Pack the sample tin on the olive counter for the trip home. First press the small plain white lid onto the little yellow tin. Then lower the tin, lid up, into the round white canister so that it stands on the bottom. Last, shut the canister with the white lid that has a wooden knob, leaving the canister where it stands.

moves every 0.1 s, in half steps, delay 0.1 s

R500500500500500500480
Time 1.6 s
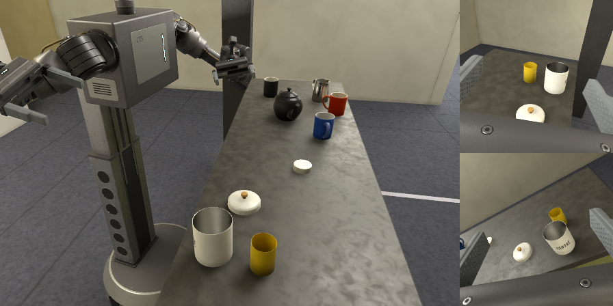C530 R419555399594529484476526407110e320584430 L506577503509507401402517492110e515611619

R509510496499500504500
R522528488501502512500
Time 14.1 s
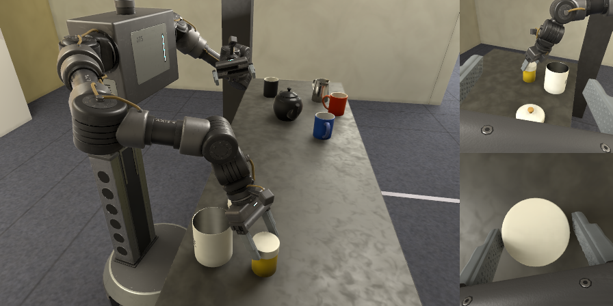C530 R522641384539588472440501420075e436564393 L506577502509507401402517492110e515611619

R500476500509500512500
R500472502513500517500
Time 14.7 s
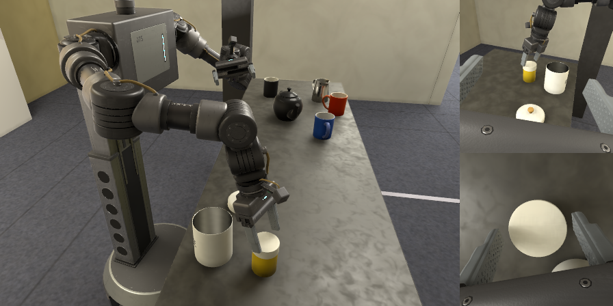C530 R522636384521597485440501420075e448558399 L506577503509507401402517492110e515611619

R498500500517500525500e576480555
R499500502516500523500 Le500500500
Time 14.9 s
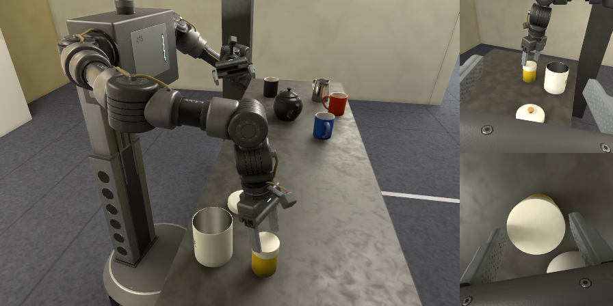C530 R521636384512599492440501420055e456556405 L506577502509507401402517492110e515611619

R495508505514502521500
R493512506513502517500e582514589
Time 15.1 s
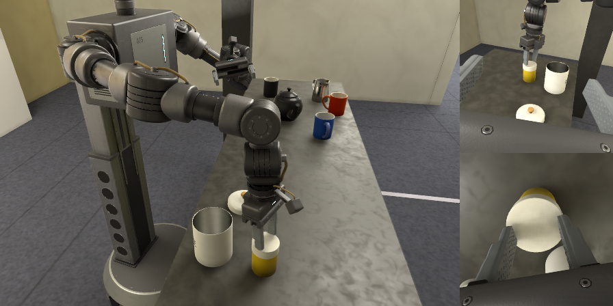C530 R521637385503600498440501420046e465556413 L506577503509507401402517492110e515611619

R500500498507500511500e562514575
R507486494
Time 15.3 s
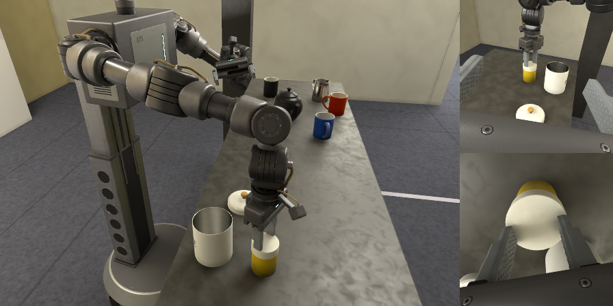C530 R521636385500600500440500420046e472557421 L506577503509507401402517492110e515611619

hold
hold
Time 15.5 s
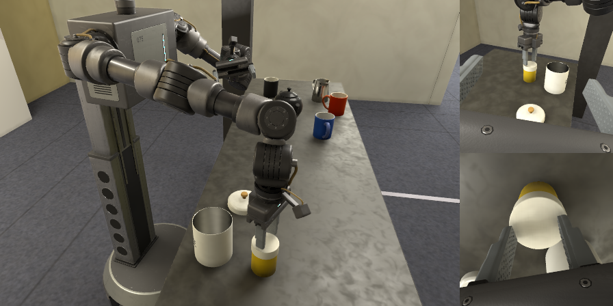C530 R522636385500600500440500420046e473557423 L506577503509507401402517492110e515611619

R497500497500500500494
hold
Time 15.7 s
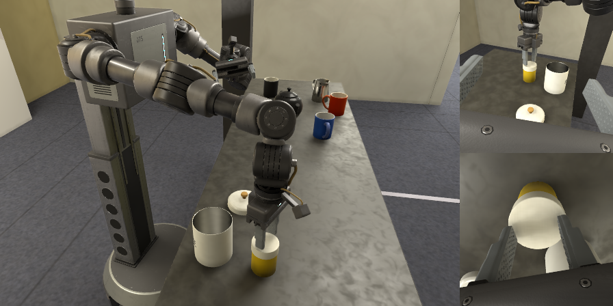C530 R521636384500600500440500420046e473557423 L506577502509507401402517492110e515611619

hold
R500500502
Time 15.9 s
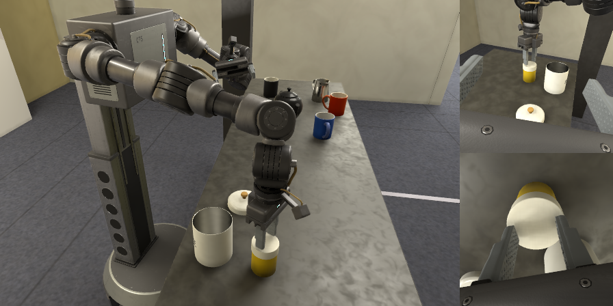C530 R521636384500600500440500420040e473557423 L506577502509507401402517492110e515611619

R500504500
R498510500
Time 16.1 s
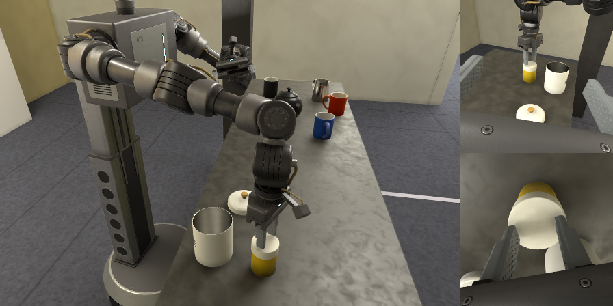C530 R521636384500600500440500420040e473557423 L506577503509507401402517492110e515611619

R500518500e497506497
R500522500e497508495
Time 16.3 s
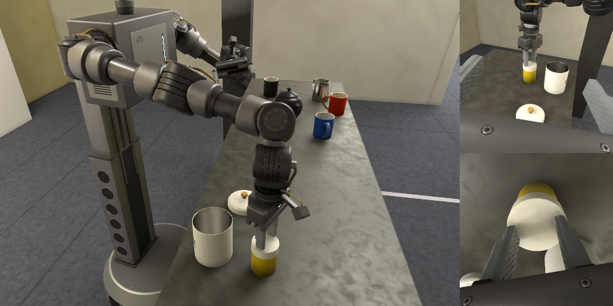C530 R521638384500600500440500420040e472558423 L506577503509507401402517492110e515611619

R500524500e497510497
R498532500e498518499
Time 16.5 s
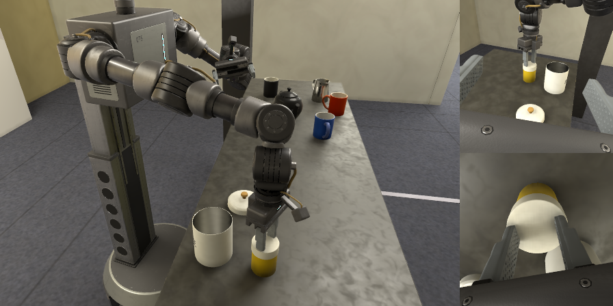C530 R521638384501600499440500420040e472558422 L505577503509507401402517492110e515611619

R498540500
R498544500
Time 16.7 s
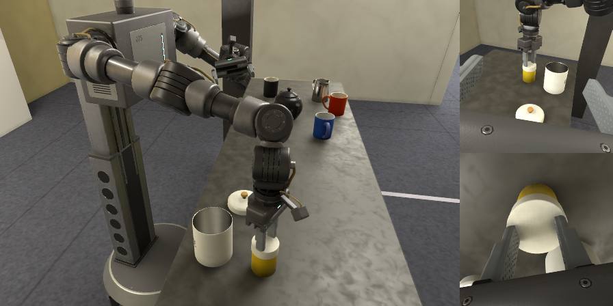C530 R521638384501600499440500420040e472558422 L505576504509507401402517492110e515611619

R498546500
hold
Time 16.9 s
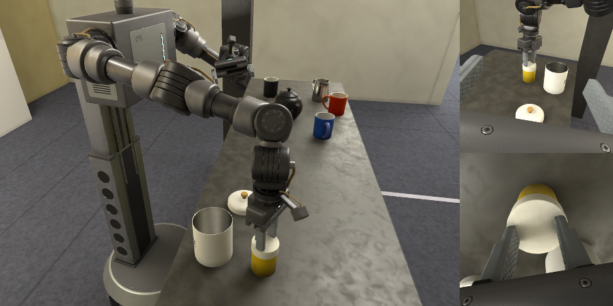C530 R521638384501600499440500420040e472558422 L505576504509507401402517492110e515611619

hold
R498536500
R498524500
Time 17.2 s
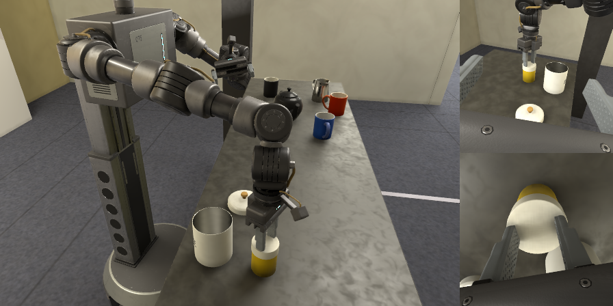C530 R521638384501600499440500420040e472558422 L505577504509507401402517492110e515611619

R500512500
R498500500
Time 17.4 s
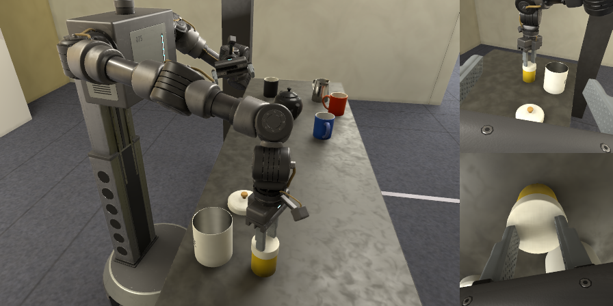C530 R521638384501600499440500420040e472557422 L505577503509507401402517492110e515611619

R500496500
R500492500500500500537
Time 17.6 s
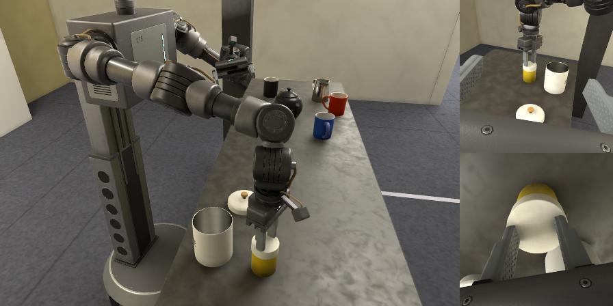C530 R521638384500600500440500420040e472557421 L506577503509507401402517492110e515611619

hold
hold
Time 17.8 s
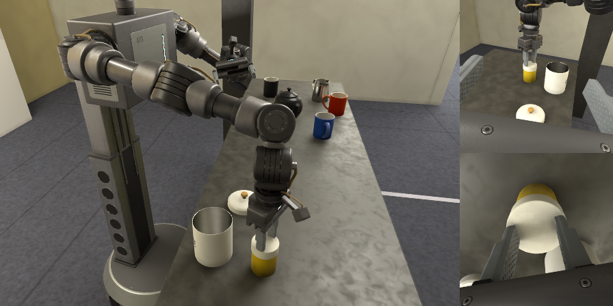C530 R521637384500600500440500420049e472556421 L506577502509507401402517492110e515611619

hold
hold
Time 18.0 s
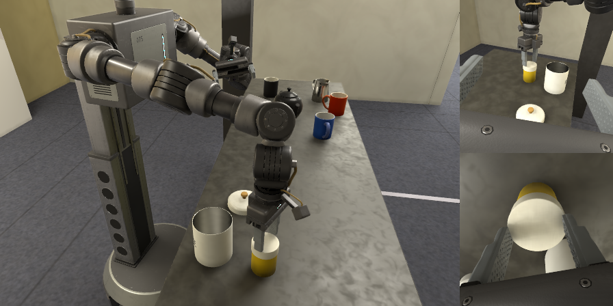C530 R521637385500600500440500420077e472556421 L506577503509507401402517492110e515611619

hold
hold
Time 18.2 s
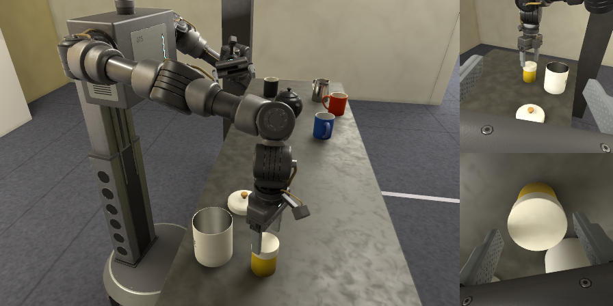C530 R521637384500600500440500420077e472556421 L506577502509507401402517492110e515611619

hold
R498502500
R496504501
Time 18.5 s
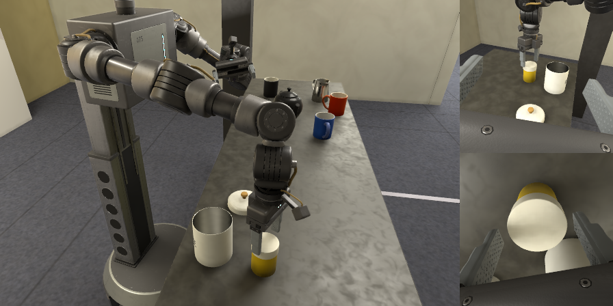C530 R521637384500600500440500420077e472556421 L506577503509507401402517492110e515611619

R496506499e489494488
R498506499e493494489
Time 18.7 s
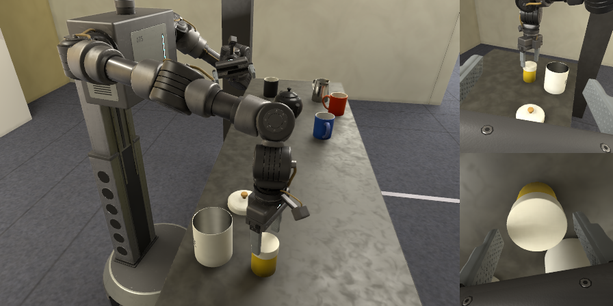C530 R521638384500600500440500420077e471556420 L506577503509507401402517492110e515611619

Re495496495
R500504502
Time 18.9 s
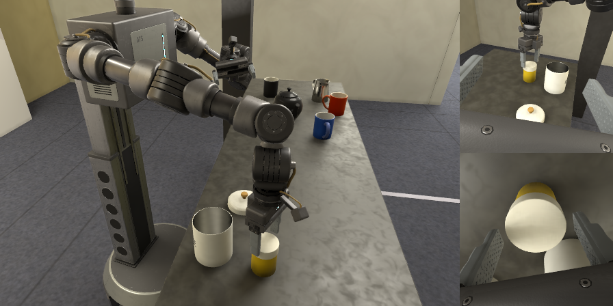C530 R521638384500600500440500420077e470555420 L506577502509507401402517492110e515611619

hold
hold
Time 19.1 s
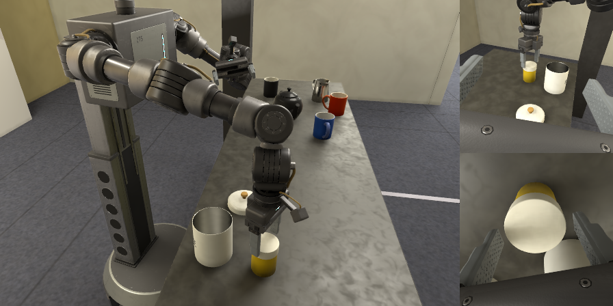C530 R521638384500600500440500420077e470556420 L506577503509507401402517492110e515611619

hold
R498500500500500500473
